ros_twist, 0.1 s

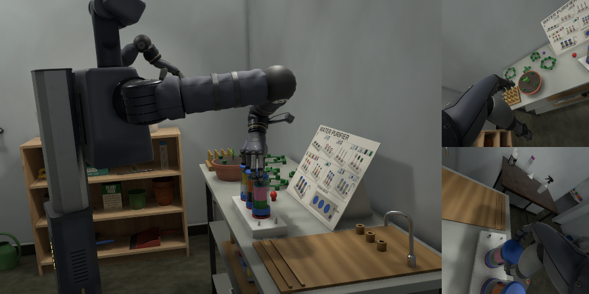R 434 -189 168, 0 0 -100, -74 -68 0, 52, tips 15 13 124, 24 80 125, 7 80 126, -10 40 66, -22 39 59. L 403 379 427, 0 0 -100, -98 18 0, 96, tips 15 12 123, 21 -106 124, 4 -106 125, -13 -107 122, -28 -104 102. Base. Camera -261 -1140 502, 50 85 -20, 86 -51 -5

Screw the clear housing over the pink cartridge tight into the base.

right_twist: {linear: {x: -0.001, y: -0.002, z: -0.008}, angular: {x: 0.00, y: -0.01, z: -0.23}}
right_gripper: {position: 0.036}
right_thumb: {thumb_x: 0.006, thumb_y: 0.067, thumb_z: -0.010}
right_index: {index_x: -0.001, index_y: -0.032, index_z: 0.000}
right_middle: {middle_x: -0.010, middle_y: -0.032, middle_z: 0.000}
right_ring: {ring_x: 0.000, ring_y: -0.001, ring_z: -0.031}
right_little: {little_x: -0.002, little_y: 0.000, little_z: -0.020}
left_twist: {linear: {x: 0.000, y: 0.000, z: 0.000}, angular: {x: 0.00, y: 0.00, z: 0.00}}
left_gripper: {position: 0.096}
left_thumb: {thumb_x: 0.000, thumb_y: 0.000, thumb_z: 0.000}
left_index: {index_x: 0.000, index_y: 0.000, index_z: 0.000}
left_middle: {middle_x: 0.000, middle_y: 0.000, middle_z: 0.000}
left_ring: {ring_x: 0.000, ring_y: 0.000, ring_z: 0.000}
left_little: {little_x: 0.000, little_y: 0.000, little_z: 0.000}
cmd_vel: {linear: {x: 0.000, y: 0.000}, angular: {z: 0.00}}
